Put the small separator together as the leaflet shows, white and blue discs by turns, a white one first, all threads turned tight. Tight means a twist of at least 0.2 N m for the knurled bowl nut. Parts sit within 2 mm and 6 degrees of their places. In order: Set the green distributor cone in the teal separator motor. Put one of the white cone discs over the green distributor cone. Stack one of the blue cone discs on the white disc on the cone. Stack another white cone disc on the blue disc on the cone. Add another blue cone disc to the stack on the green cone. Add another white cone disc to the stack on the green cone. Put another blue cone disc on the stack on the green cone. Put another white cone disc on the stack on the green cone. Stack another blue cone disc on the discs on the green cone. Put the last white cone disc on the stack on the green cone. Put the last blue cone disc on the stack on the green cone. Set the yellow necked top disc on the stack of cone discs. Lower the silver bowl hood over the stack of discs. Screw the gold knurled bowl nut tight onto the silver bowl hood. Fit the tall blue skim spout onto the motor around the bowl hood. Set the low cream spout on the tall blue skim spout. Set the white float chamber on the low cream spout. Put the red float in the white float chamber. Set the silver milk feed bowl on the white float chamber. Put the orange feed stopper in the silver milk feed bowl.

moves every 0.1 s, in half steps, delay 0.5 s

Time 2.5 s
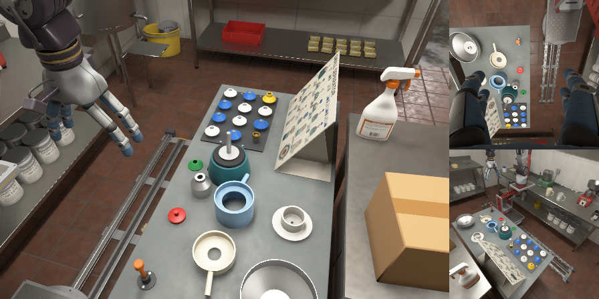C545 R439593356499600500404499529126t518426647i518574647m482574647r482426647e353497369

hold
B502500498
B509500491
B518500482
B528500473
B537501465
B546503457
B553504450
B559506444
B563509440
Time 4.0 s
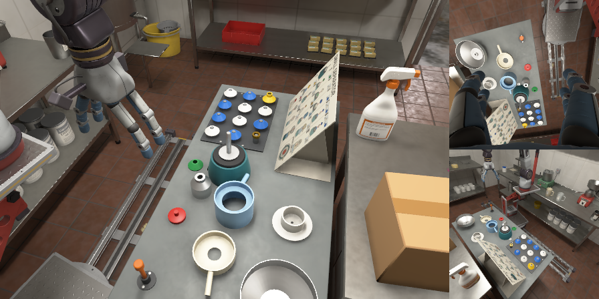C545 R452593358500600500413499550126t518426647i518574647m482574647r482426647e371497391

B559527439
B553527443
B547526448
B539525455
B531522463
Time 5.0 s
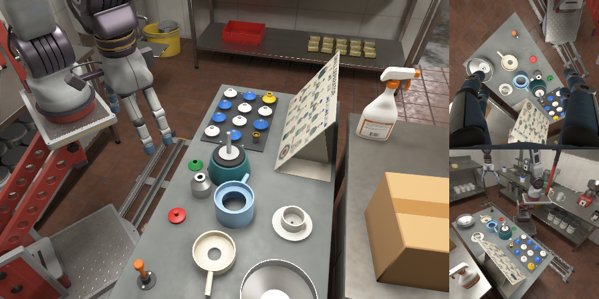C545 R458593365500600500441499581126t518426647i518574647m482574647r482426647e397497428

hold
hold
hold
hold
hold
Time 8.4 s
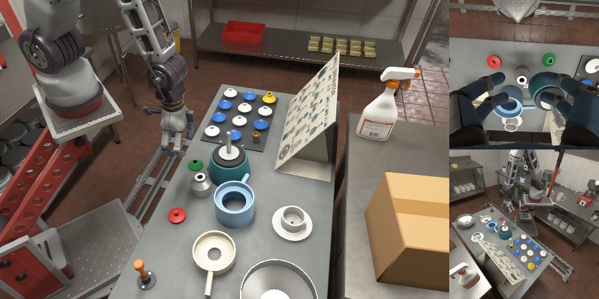C545 R465665419500600500526500596054t518464636i518535634m482535634r482465634e437513431

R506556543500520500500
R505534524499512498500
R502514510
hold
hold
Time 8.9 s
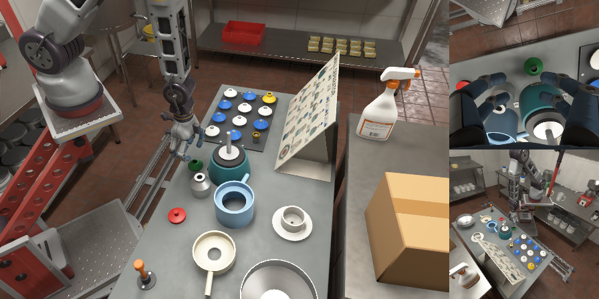C545 R467688437499600500551500586052t518466635i518533634m482533634r482467634e460532438

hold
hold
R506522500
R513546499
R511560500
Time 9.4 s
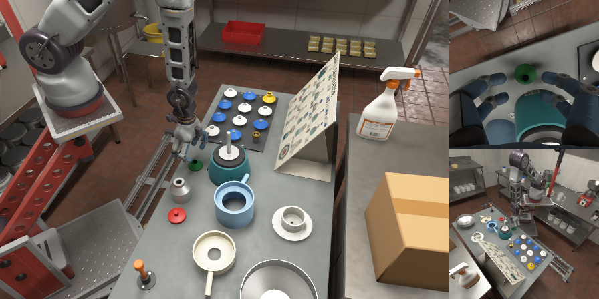C545 R467693440500600500556500583052t518466634i518534634m482534634r482466634e463536441

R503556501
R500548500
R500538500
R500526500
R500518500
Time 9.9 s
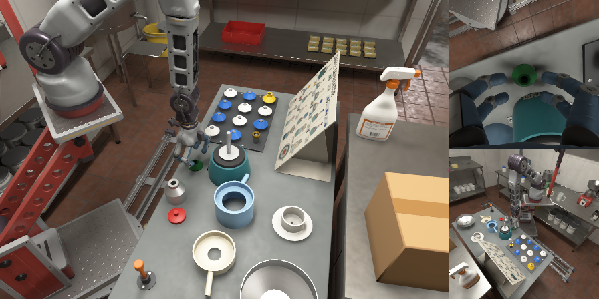C545 R469701440500600500556500583052t518466634i518534634m482534634r482466634e468544440

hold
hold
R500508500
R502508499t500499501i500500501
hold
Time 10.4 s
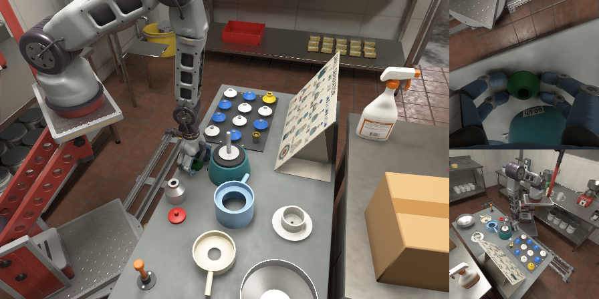C545 R469709440500600500556500583052t518466633i518534633m482534634r482466634e473552439

hold
Rt500504497i500496497m500496497r500504497
Rt500505497i500495497m500495497r500505497
R499508498i500495498m500495498r500505498
Ri500495500m500496500r500504500
Rt500501500i500495500m500495500r500505500
Rt500501500i500495500m500495500r500505500
Ri500501500m500498500r500501500
Rt500504499i500497499m500497499r500504499
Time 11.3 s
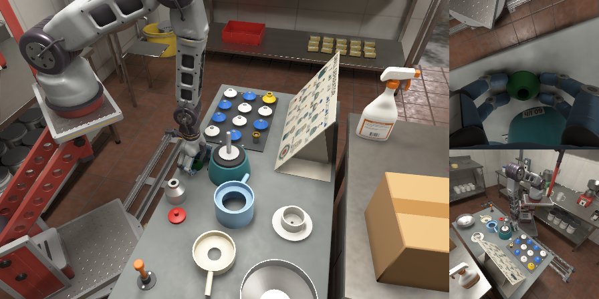C545 R470710440500600500556500583044t518470630i518530630m482530630r482470630e473553439

Rt500506499i500494498m500494498r500506498
hold
R500500500
R500494500
R501480502500502500500
R503460501500504500500
R509436501500510500500
R518416502502516499500
R525404503503522501500
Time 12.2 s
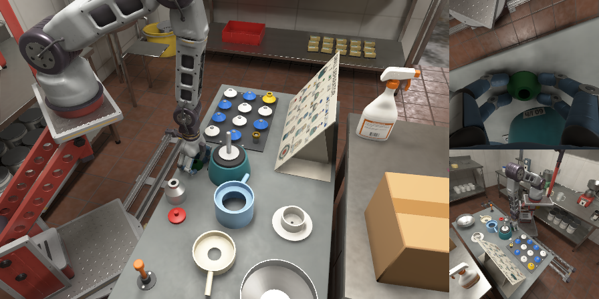C545 R470710440500600500556500583042t518471631i518529630m482528631r482472631e473553439

R534400504501530502500
R548404507500540500500
R559414509500552500500
R568424510500562500500
R575430509500568500500
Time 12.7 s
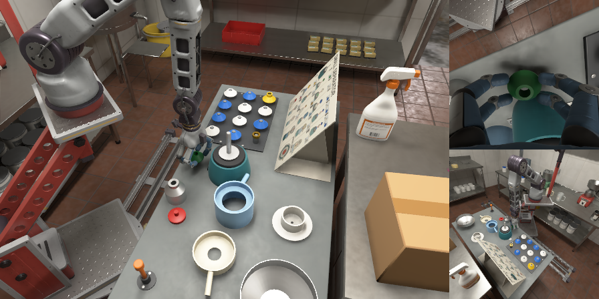C545 R472695440500600500563500578042t518471631i518529631m482527631r482473630e463536442

R573438510500568500500
R568444510502562499500
R552458507502548499500
R534472504500530500500
R516486502500516500500
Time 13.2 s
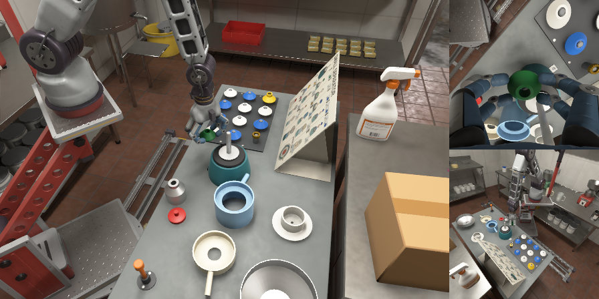C545 R486671442500600500590500543042t518471631i518529631m482527631r482473630e450521447

hold
hold
R500502500
hold
hold
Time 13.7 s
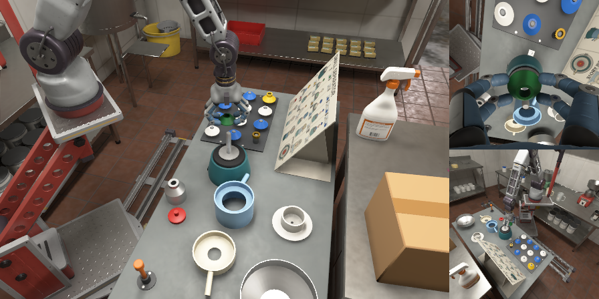C545 R500660444500600500600500501042t518471631i518529631m482527631r482473630e448518449

R499500477
R499500453
R497502443t500506497m500495498r500504499
R497504448
R498504462
R499502477
